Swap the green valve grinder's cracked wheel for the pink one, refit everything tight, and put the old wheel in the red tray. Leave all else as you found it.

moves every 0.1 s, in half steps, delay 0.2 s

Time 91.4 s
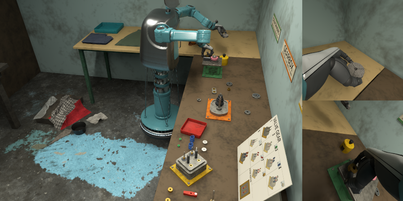C535 R604740740500600500598500522012t518527606i518565608m506543570e579665666 L655720808559571462446501416035t514488624i515421625m507455563e581679869

R500466500499412503500
R502472499501428502500m500500497
R502480499503448501500e487442509
R501486497501458502500 Lt503480497
R503486498500462500500m500501498
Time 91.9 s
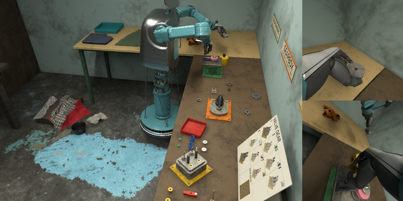C535 R604732739499600500561501579012t517527607i517565608m506543565e573651658 L655720808559571462446501416035t514488624i515421625m507455563e581679869

R506486498501462497500e497502492
R505490497500456500500e502570457
R503492493501450502500e503600452
R504492492501446502500e503602466
R508490490500436500500e508590490
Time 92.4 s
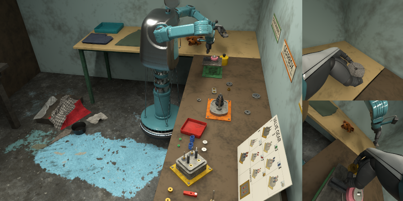C535 R605729739499600500529500596013t517527607i517565608m506544563e572648658 L655720808559571462446501416035t515488624i515421625m507455563e581679869

R508494487500422500500e515572519
R513494484500412500500e522548543
R514498481500408500500e529532563
R515502480500406500500e532522575
R517500479501406497500e531510583
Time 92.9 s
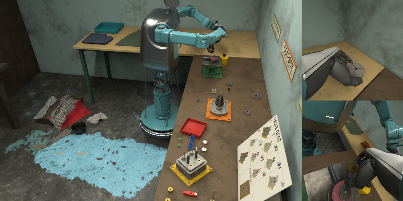C535 R608727735499600500465500594013t517527607i517565608m506544563e575669658 L655720808559571462446501416035t515488624i515421625m507455563e581679869

R517502479499408498500e526504591
R517500479499408498500e521496595
R517502479496408498500e513494593
R519502478498408497500e510492588
R517500479498410497500e505490577
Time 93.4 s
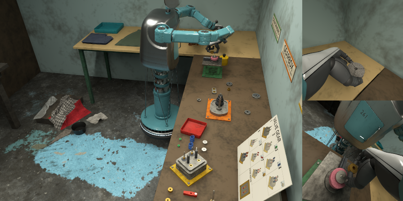C535 R612727730499600502407498537013t517527607i517565608m506544563e582672679 L655720808559571462446501416035t515488624i515421625m507455563e581679869

R517500479496414498500e500490563
R513500484496438498500e498486540
Re499492516
R502498496498492497500
hold
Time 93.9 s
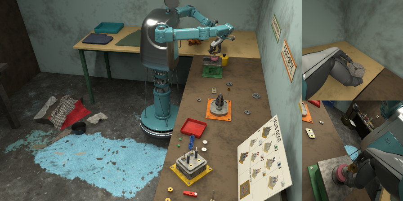C535 R615728726498600501404499472013t517527607i517565608m506544563e583670696 L655720808559571462446501416035t515488624i515421625m507455563e581679869

hold
R504504499499502498500
R506508501
R503510501499500498500
R501508502
